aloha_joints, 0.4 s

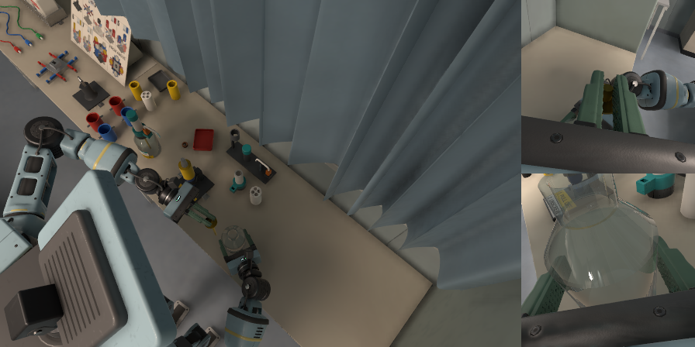R joints 9 15 -18 106 -112 50 -58, 418 -52 64, 44 83 -33, 88 -47 -1, 82. L joints 99 46 -105 124 -18 4 -81, 377 -16 307, 12 -97 -22, -99 -13 0, 11. Torso joints 510. Base. Camera 219 -314 1282, 34 25 -91, 61 -79 1
[1.728, 0.809, -1.826, 2.159, -0.318, 0.076, -1.421, 0.10, 0.150, 0.256, -0.306, 1.843, -1.949, 0.873, -1.005, 0.75, 0.510, 0.000, 0.000, 0.000]

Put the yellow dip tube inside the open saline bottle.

[1.696, 0.658, -1.803, 2.007, -0.316, 0.039, -1.403, 0.00, 0.151, 0.257, -0.309, 1.841, -1.961, 0.876, -0.998, 0.66, 0.510, 0.000, 0.000, 0.000]
